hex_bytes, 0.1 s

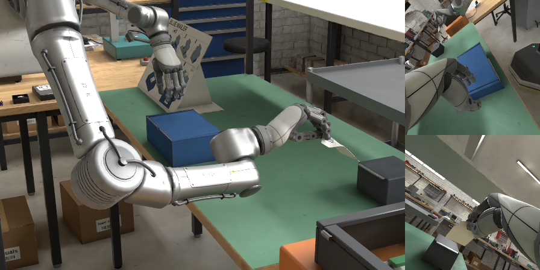R 261 505 1371, 81 48 33, 45 -88 18, 0, tips 18 47 133, 26 57 135, 7 59 134, -11 51 129. L -123 559 1886, -4 100 8, -51 -9 85, 49, tips 13 -18 134, 25 -84 135, 6 -84 135, -12 -85 132. Base. Camera 1477, -1 35 94, 100 2 0

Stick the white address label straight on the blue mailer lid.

88B7D7760824813807FFF8008008008008008008008008007FC7F28037FC7FF802800800800865800800800800800800800800800800800800800800800
